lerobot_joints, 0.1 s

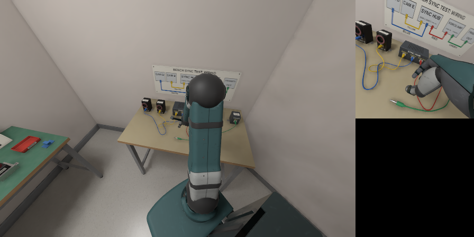R joints 29 21 131 -14 32, 510 -210 156, 28 21 -94, 59 -80 0, 15, tips 15 26 124, 15 68 125, 6 43 74. Torso joints 635. Base. Head -32 44. Camera 9 130 810, 60 -38 -70, -54 -84 0
{"j1.pos": 28.5, "j2.pos": 21.2, "j3.pos": 131.1, "j4.pos": -14.0, "j5.pos": 31.9, "grip.pos": 15, "thumb_x.pos": 15.0, "thumb_y.pos": 26.0, "thumb_z.pos": 124.2, "index_x.pos": 15.1, "index_y.pos": 68.2, "index_z.pos": 125.3, "middle_x.pos": 6.3, "middle_y.pos": 43.0, "middle_z.pos": 73.9, "t1.pos": 634.6, "forward.pos": 0.0, "left.pos": 0.0, "turn_left.pos": 0.0, "pan.pos": -32.3, "tilt.pos": 44.4}

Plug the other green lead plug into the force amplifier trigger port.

{"j1.pos": 30.6, "j2.pos": 29.4, "j3.pos": 134.1, "j4.pos": -29.0, "j5.pos": 40.9, "grip.pos": 15, "thumb_x.pos": 15.2, "thumb_y.pos": 26.2, "thumb_z.pos": 124.2, "index_x.pos": 15.0, "index_y.pos": 68.0, "index_z.pos": 125.2, "middle_x.pos": 6.3, "middle_y.pos": 43.1, "middle_z.pos": 73.5, "t1.pos": 634.6, "forward.pos": -0.1, "left.pos": 0.0, "turn_left.pos": 0.0, "pan.pos": -32.4, "tilt.pos": 44.4}
